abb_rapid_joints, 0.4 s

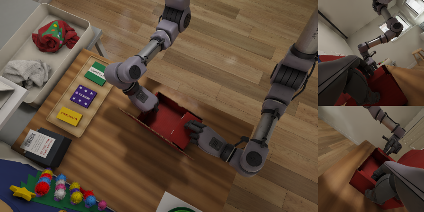R joints 9 -9 95 31 -101 -81, 430 -111 40, 1 3 -100, 2 100 3, 5, tips 16 36 124, 21 56 125, 5 56 124, -12 43 55, -28 40 50. L joints 15 9 76 89 -96 -90, 438 90 77, -4 -69 -72, 5 72 -69, 46, tips 14 -16 124, 23 -77 125, 5 -77 125, -12 -41 60, -27 -38 55. Torso joints 630. Base. Camera 656 105 890, -27 -20 -94, -53 85 -3
T_ROB_R: MoveAbsJ [9.3,-8.5,95.4,30.6,-100.6,-80.6], vmax, fine, tool0;
T_ROB_R: g_MoveTo 5.0;
T_ROB_R: Set_thumb [16.2,36.2,123.7];
T_ROB_R: Set_index [21.3,56.5,124.7];
T_ROB_R: Set_middle [5.0,55.9,124.4];
T_ROB_R: Set_ring [-11.8,43.3,54.5];
T_ROB_R: Set_little [-27.8,40.2,50.5];
T_ROB_L: MoveAbsJ [14.8,8.5,76.1,89.3,-95.7,-89.9], vmax, fine, tool0;
T_ROB_L: g_MoveTo 46.0;
T_ROB_L: Set_thumb [14.4,-15.7,124.5];
T_ROB_L: Set_index [23.2,-76.6,124.9];
T_ROB_L: Set_middle [5.0,-76.8,124.9];
T_ROB_L: Set_ring [-11.5,-41.0,59.9];
T_ROB_L: Set_little [-27.3,-38.3,54.6];
Set_torso [630.3];
Set_base [0.0,0.0,0.0];

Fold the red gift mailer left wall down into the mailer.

T_ROB_R: MoveAbsJ [9.3,-8.4,94.6,30.7,-100.3,-80.6], vmax, fine, tool0;
T_ROB_R: g_MoveTo 0.0;
T_ROB_R: Set_thumb [15.7,46.8,120.3];
T_ROB_R: Set_index [21.4,54.0,123.6];
T_ROB_R: Set_middle [5.0,53.4,123.1];
T_ROB_R: Set_ring [-11.7,42.7,56.0];
T_ROB_R: Set_little [-27.7,40.3,50.9];
T_ROB_L: MoveAbsJ [13.2,5.1,84.2,75.5,-96.5,-84.2], vmax, fine, tool0;
T_ROB_L: g_MoveTo 25.8;
T_ROB_L: Set_thumb [15.4,-23.3,123.5];
T_ROB_L: Set_index [23.2,-74.5,124.9];
T_ROB_L: Set_middle [5.0,-72.5,124.6];
T_ROB_L: Set_ring [-11.5,-41.4,61.3];
T_ROB_L: Set_little [-27.2,-38.5,55.5];
Set_base [0.0,-0.1,0.0];
